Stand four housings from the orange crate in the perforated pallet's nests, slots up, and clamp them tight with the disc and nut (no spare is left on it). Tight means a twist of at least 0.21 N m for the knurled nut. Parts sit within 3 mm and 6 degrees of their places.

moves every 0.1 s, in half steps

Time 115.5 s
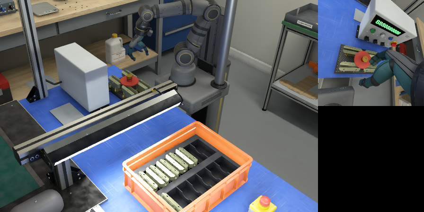C537 R480711637537593503408538492055t512505604i518573605m503573605e562658659

done
